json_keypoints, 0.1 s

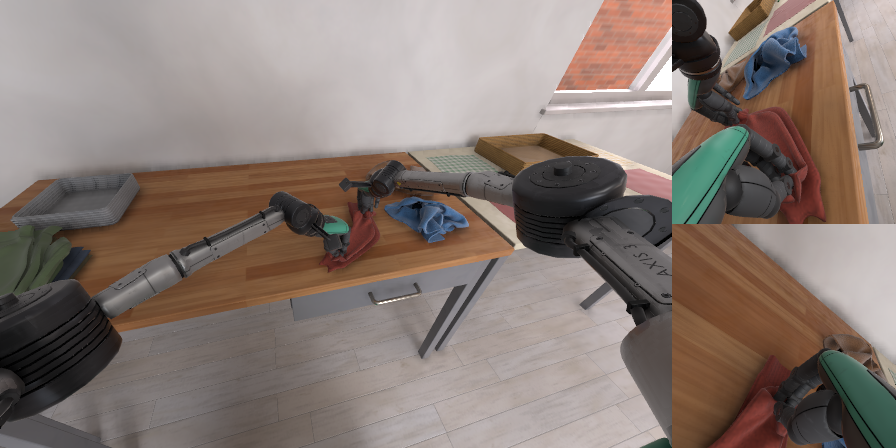R 736 -276 828, 8 -2 -100, 99 -7 9, 0, tips 16 48 121, 20 59 126, 5 54 124, -13 51 122, -28 52 109. L 573 -145 828, 4 -4 -100, -49 87 -5, 0, tips 16 -50 120, 23 -58 127, 4 -51 124, -13 -49 122, -28 -51 109. Base. Head -14 32. Camera 150 -22 1290, 74 -21 -64, -24 -97 4
{"right": {"points": [726.3, -273.8, 947.2, 726.5, -275.6, 826.8, 746.4, -277.1, 828.5], "thumb": [16.1, 47.6, 120.8], "index": [19.8, 58.9, 125.7], "middle": [4.6, 53.8, 124.4], "ring": [-12.8, 50.7, 122.0], "little": [-28.1, 52.2, 109.4]}, "left": {"points": [568.7, -140.0, 948.0, 568.1, -135.9, 827.6, 577.9, -153.3, 828.6], "thumb": [16.3, -50.2, 120.3], "index": [23.4, -57.8, 126.7], "middle": [4.3, -51.1, 123.6], "ring": [-12.6, -48.6, 121.7], "little": [-27.8, -50.5, 108.9]}, "base": [0.0, 0.0, 0.000], "head": [-0.249, 0.550]}

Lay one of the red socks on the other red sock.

{"right": {"points": [725.7, -272.8, 946.1, 725.7, -274.4, 825.7, 745.6, -275.9, 827.4], "thumb": [18.9, 69.6, 108.7], "index": [19.6, 38.8, 117.4], "middle": [4.6, 47.3, 121.1], "ring": [-12.8, 50.6, 122.0], "little": [-28.0, 52.2, 109.4]}, "left": {"points": [568.2, -138.9, 947.5, 567.3, -134.9, 827.1, 577.1, -152.3, 828.1], "thumb": [18.8, -70.3, 108.8], "index": [19.5, -36.0, 117.3], "middle": [4.7, -46.0, 120.8], "ring": [-12.6, -48.5, 121.7]}, "head": [-0.250, 0.551]}
